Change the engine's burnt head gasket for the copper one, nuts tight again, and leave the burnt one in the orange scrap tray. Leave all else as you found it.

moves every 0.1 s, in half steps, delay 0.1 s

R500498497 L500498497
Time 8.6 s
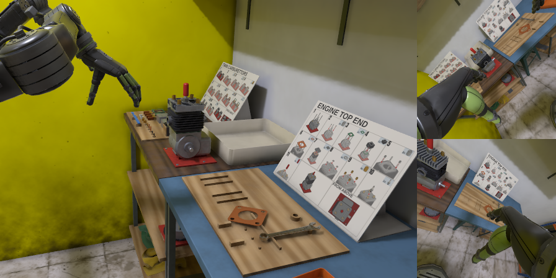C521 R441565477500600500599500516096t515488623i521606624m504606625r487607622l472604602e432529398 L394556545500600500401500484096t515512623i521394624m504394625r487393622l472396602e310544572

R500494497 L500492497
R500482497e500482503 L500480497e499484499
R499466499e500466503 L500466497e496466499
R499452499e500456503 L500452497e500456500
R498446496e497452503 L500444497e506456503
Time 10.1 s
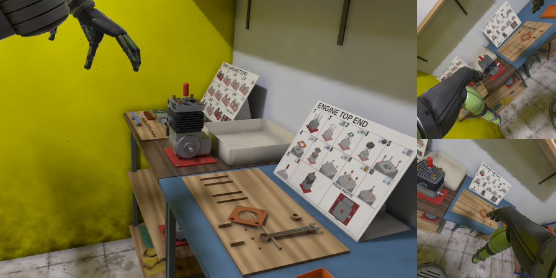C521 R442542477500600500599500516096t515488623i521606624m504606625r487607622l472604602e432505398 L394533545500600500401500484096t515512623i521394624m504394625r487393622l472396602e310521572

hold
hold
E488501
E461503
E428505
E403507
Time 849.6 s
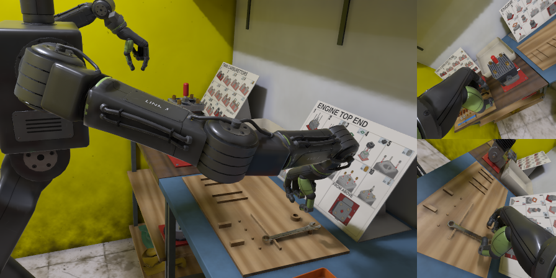C521 R560613443504600494471507595027t516518610i515578613m506543574r490540566l479539559e509556375 L442558569500600500407500464010t515471624i515435626m506456574r490460566l478461560e349539564

R429446456500530500500i500507507
R425448454500532500500
R424448454501532503500t500498501
R425448456501532503500
R427450457501532503500
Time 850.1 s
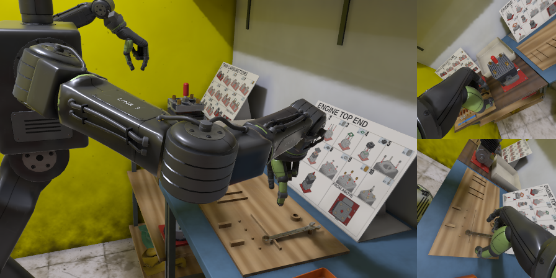C521 R541599430502600494501506600047t515505623i515589624m506543574r490540566l479539559e495548347 L442558568500600500407500464010t515471624i515435626m506456574r490460566l478461560e349539565

R431452456500530500500
R443460465500526500500
R456470475501520503500
R475482486
R493494495499502502500
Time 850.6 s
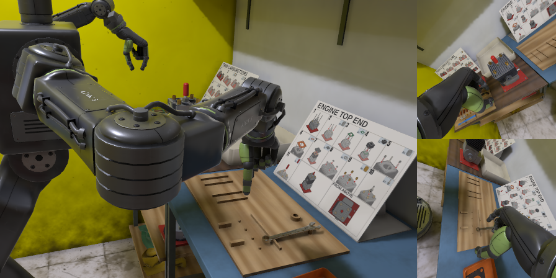C521 R525589420501600494524506597048t515504623i515589624m506543574r490540566l479539559e483542335 L442558568500600500407500464010t515471624i515435626m506456574r490460566l478461560e349539565

hold
hold
hold
hold
Lt500511500i500490499
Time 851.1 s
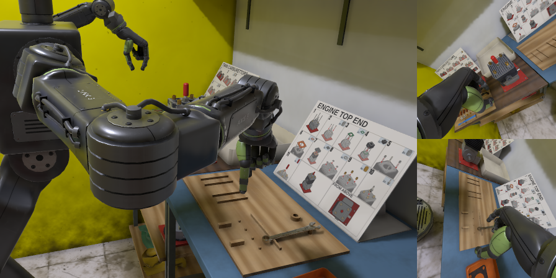C521 R525589420500600494524506597048t515504623i515589624m506543574r490540566l479539559e483542335 L442558568500600500407500464010t515471624i515435626m506456574r490460566l478461560e349539565

Lt500523500i500478499
Lt500523501i500477500
Lt500515500i500485500
hold
hold
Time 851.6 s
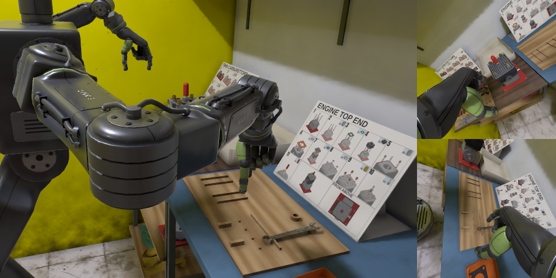C521 R525589420500600494524506597048t515504623i515589624m506543574r490540566l479539559e483542335 L442558568500600500407500464046t515495624i515411625m506456574r490460566l478461560e349539565

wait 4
L500498500
L499498502
hold
hold
hold
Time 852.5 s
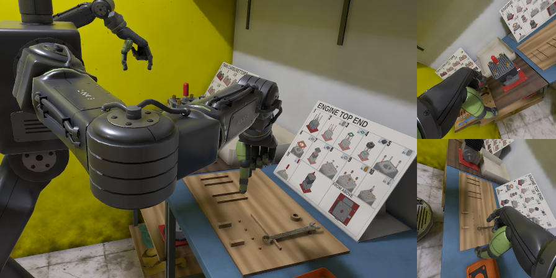C521 R525589420500600494524506597048t515504623i515589624m506543574r490540566l479539559e483542335 L442558569500600500407500464047t515495624i515411625m506456574r490460566l478461560e349539565

hold
hold
hold
hold
hold
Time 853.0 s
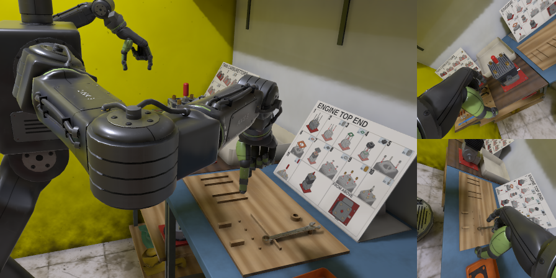C521 R525589420500600494524506597048t515504623i515589624m506543574r490540566l479539559e483542335 L442558569500600500407500464047t515495624i515411625m506456574r490460566l478461560e349539565

hold
hold
hold
hold
hold
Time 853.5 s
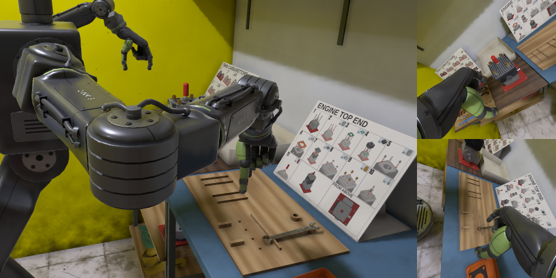C521 R525589420500600494524506597048t515504623i515589624m506543574r490540566l479539559e483542335 L442558569500600500407500464047t515495624i515411625m506456574r490460566l478461560e349539565

done
